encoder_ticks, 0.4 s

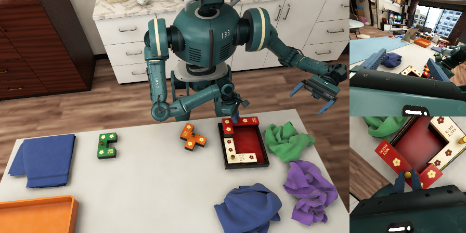R joints 49 5 -81 114 -143 92 43, 302 116 868, 23 31 -92, 81 -59 1, 18. L joints -13 44 36 113 -57 69 -58, 398 332 1079, 56 -83 -7, -83 -56 -2, 110. Torso joints 400. Base. Camera 905 -179 1785, -58 0 -81, 9 99 -6
2610,2102,1121,3346,420,3100,2536,18,1901,2546,2460,3336,1405,2837,1383,110,400,0,0,2048

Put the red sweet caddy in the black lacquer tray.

2607,2105,1117,3343,415,3094,2535,9,1900,2545,2460,3336,1405,2837,1383,110,400,0,0,2048
